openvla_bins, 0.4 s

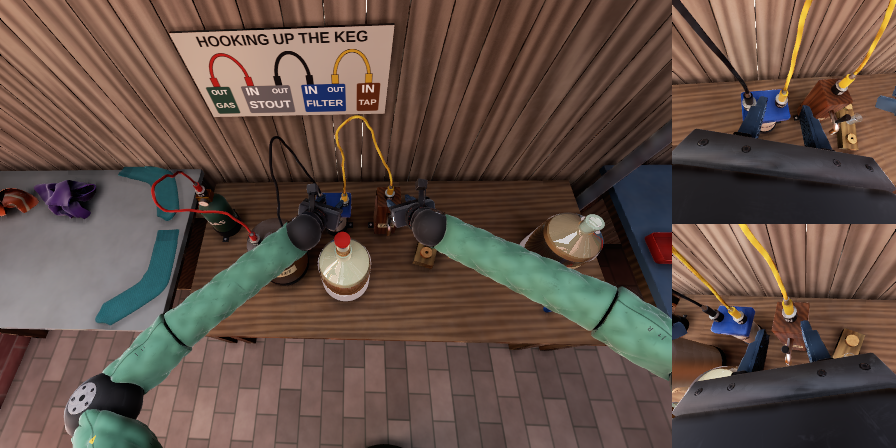R 186 -67 923, -18 -36 91, 96 -27 8, 46. L -13 -67 932, 32 -42 85, 93 30 -20, 46. Base. Camera 1125, -5 -44 -89

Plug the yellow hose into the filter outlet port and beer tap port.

115 152 106 128 128 128 107 129 103 69 128 128 128 107 128 128 128
